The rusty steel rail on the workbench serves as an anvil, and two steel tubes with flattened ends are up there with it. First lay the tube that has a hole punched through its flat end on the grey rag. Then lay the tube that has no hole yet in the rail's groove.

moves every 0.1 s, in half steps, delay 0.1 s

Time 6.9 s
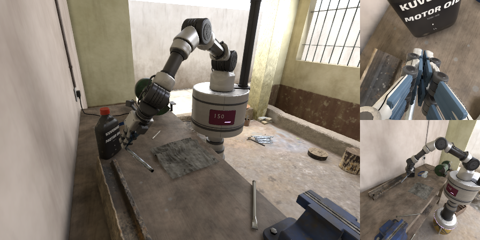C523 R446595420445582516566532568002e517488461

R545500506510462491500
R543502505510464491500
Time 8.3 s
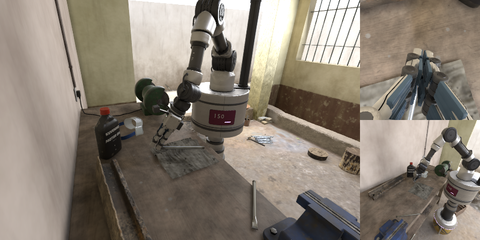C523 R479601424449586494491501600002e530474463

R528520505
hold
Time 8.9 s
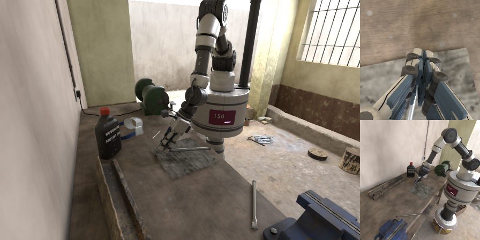C523 R484605424450587494488500599002e531475461

R500542500
R500552500
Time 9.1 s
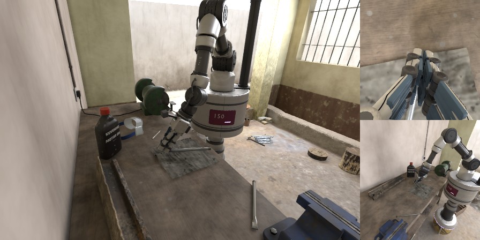C523 R484607425450587494488500599002e531479460

R500544500
R502532501
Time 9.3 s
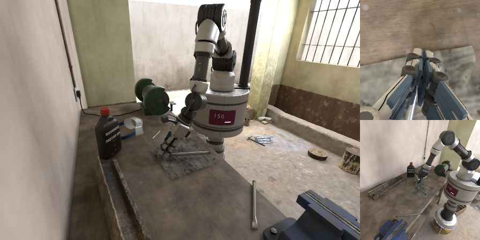C523 R484612424450587494488500599002e530482458

R502524501
hold
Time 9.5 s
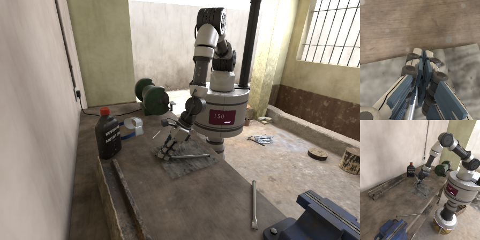C523 R484615424450586494488500599002e529484457

R500504500
hold
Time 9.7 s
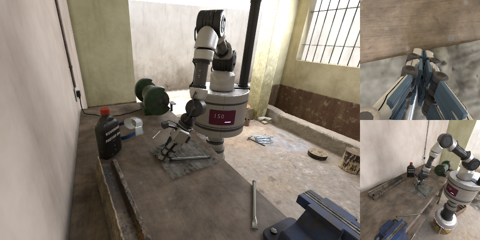C523 R484617424450586494488500599002e529485456

hold
R500502500500500500528
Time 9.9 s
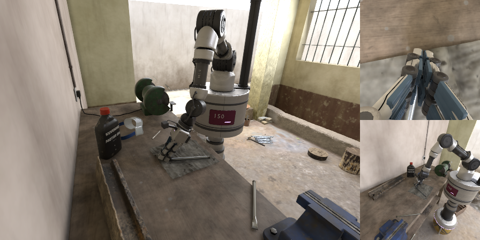C523 R484616424450586494488500599002e529485456

hold
hold
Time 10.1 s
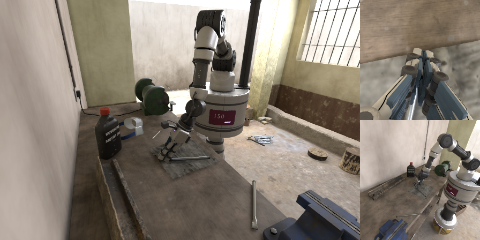C523 R484617424450586494488500599006e529485456

hold
hold
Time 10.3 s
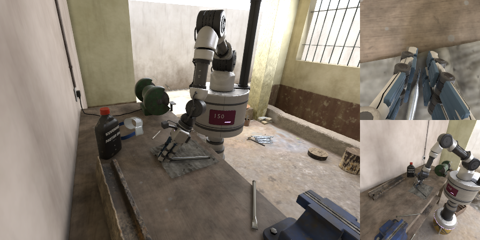C523 R484616424450586494488500599020e529485456

hold
R500500500
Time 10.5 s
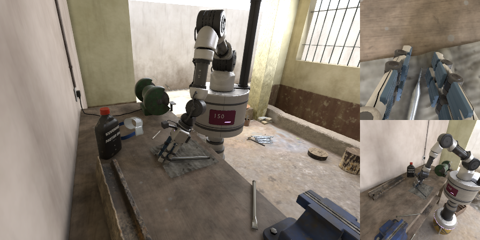C523 R484616424450586494488500599033e529485456

R500488500
R501474498
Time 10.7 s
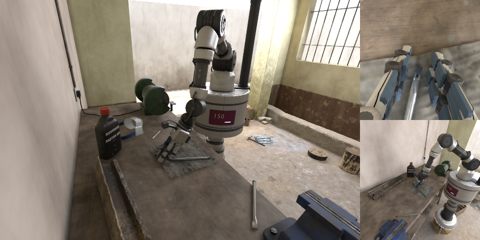C523 R484616424450587494488500599034e529484457

R510456491
R525448482499498502500
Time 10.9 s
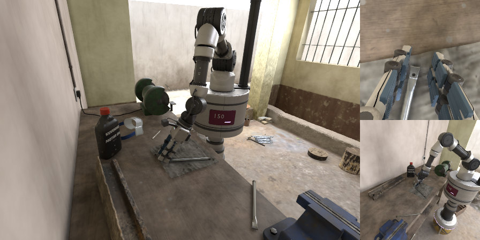C523 R485613424450587494488500599034e530483457

R547448463497490503500
R565456451497482503500
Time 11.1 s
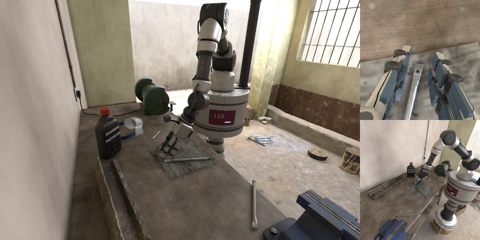C523 R489606421450586491485501599034e535477459

R575466442499476502500
R577472439501472503500
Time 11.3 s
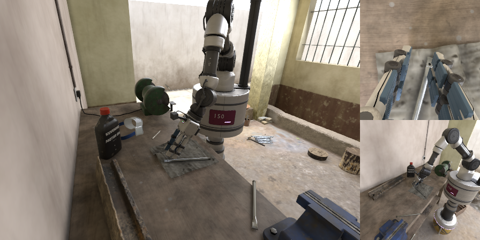C523 R495603417449585488480502598034e537476459

R574478440500466504500
R570484444500464504500
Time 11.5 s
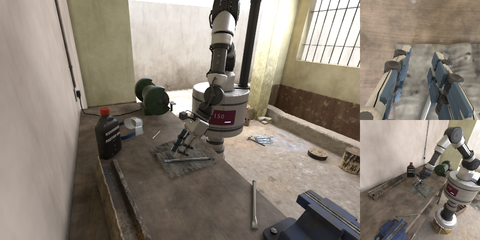C523 R504600409450585482467501594034e545473458

R569488448498464504500
R568490446499464502500
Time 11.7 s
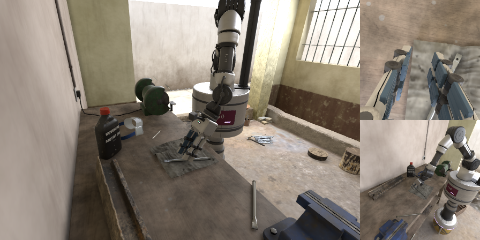C523 R511599404451584475455500589034e549473458

R567492447499464502500
R567492447498464504500
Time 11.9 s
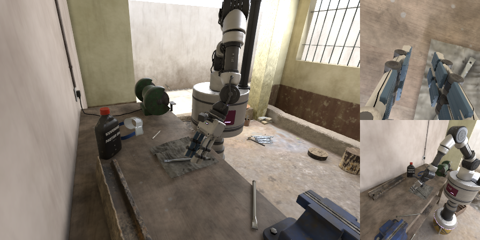C523 R518598398454584470444500583034e553473457

R569494448497462503500
R569496446497462503500
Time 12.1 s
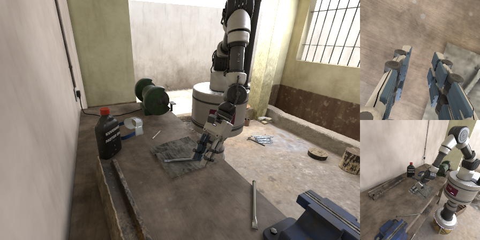C523 R525597393457583463434499575034e556473457

R568498446497464501500
R568498446499464502500
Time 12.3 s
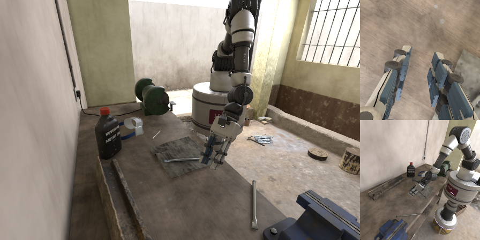C523 R531597388462582457425499566034e558474456

R569500446499464502500
R570500444497464503500
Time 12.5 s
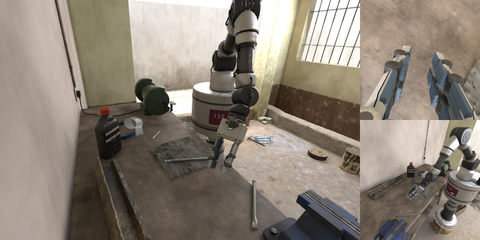C523 R537597383465582454419499559034e559474456

R578504441497466503500
R581506438497470501500
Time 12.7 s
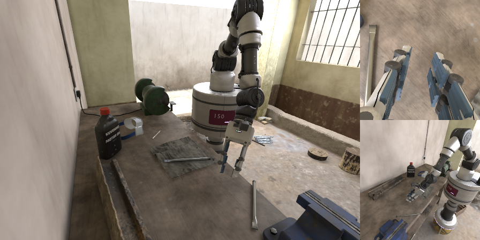C523 R546597376471581448411498546034e563477454

R580510442496476500500
R569510446494482500500
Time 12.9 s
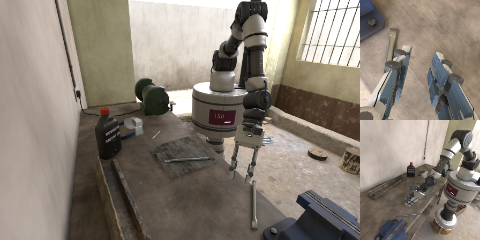C523 R554598370476580445408498538034e567480452

R557514456494490498500
R544516466
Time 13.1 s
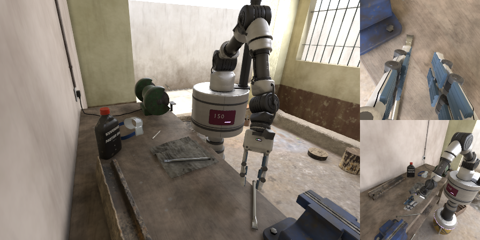C523 R560600366478579443406499534034e569483451

R525512480
hold
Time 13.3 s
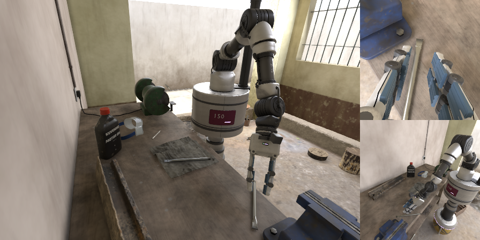C523 R563601364479579443406500534034e570484450

hold
hold
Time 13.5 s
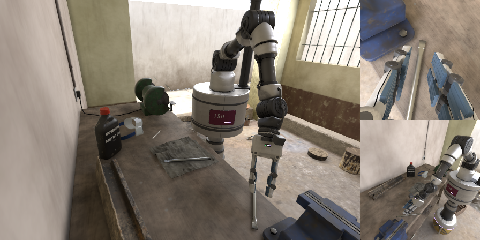C523 R563601363479579442406500534034e571485449

hold
R496520500
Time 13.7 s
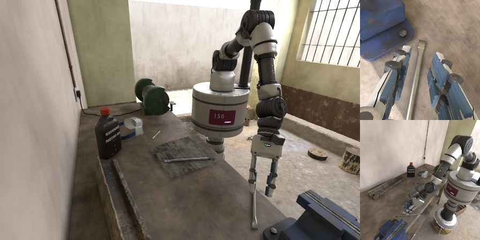C523 R563601363479579442406500534034e571485449

R493540501
R493552501
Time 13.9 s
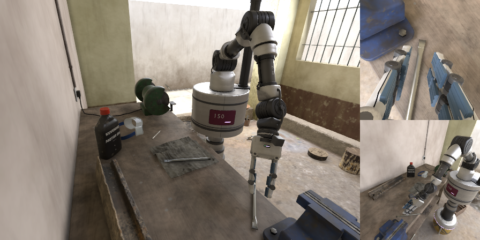C523 R563604363479579442406500534034e571486449

R496548500
R497540501
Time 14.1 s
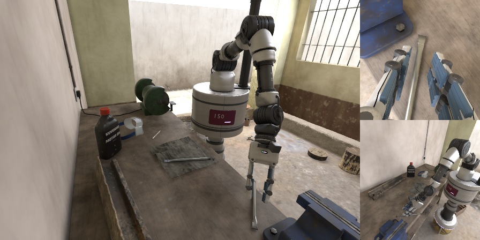C523 R562609363479579442406500534034e571490447

R499534502
R500526500
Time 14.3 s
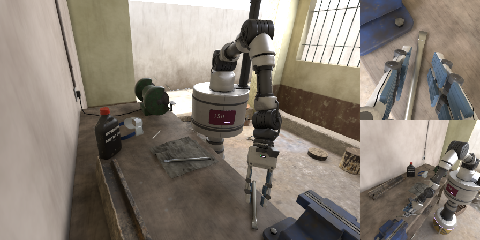C523 R562613363479579442406500534034e571493446

R500518500
R500508500
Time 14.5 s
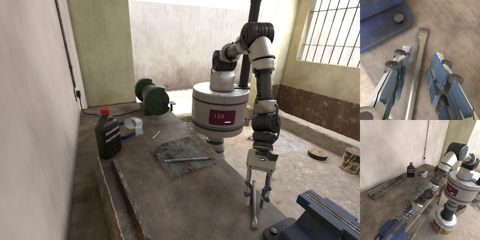C523 R562615363479579442406500534034e571495445

R500504500
hold
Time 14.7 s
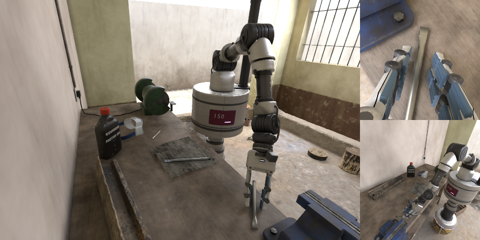C523 R562616363479579442406500534034e571496445

hold
hold
R500498500500498500466
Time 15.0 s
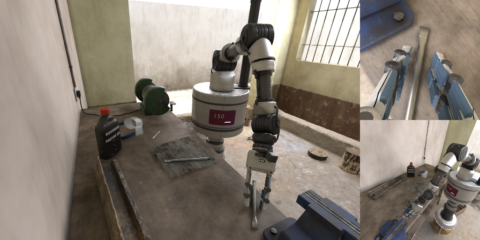C523 R562616363479579442406500534034e571496444

hold
hold
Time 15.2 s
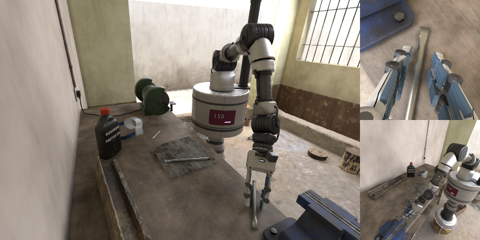C523 R562616363479579442406500533031e571496444

hold
hold
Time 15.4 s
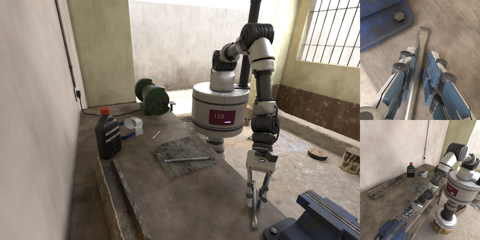C523 R562616363480579442406500533013e571496445

hold
hold
